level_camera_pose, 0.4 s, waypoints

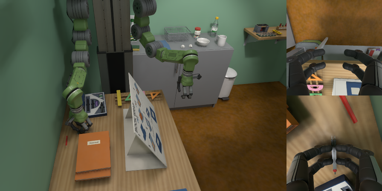R -323 843 740, 0 100 0, -94 0 35, 6, tips 18 -11 129, 18 10 130, -18 11 130, -18 -11 130. L 263 761 963, -1 100 0, 16 0 -99, 42, tips 18 29 131, 18 -29 131, -18 -29 131, -18 29 130. Base. Camera 1703, 1 63 78, 100 -2 0
R419711435500600500406500535006t500500500i500500500m500500500r500500500 L566690491499600500516500401042t500500500i500500500m500500500r500500500 B500500500

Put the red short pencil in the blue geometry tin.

R422711436500600500425500566000t500503498i500494497m500494497r500507497 L566690491499600500516500401043r500500501
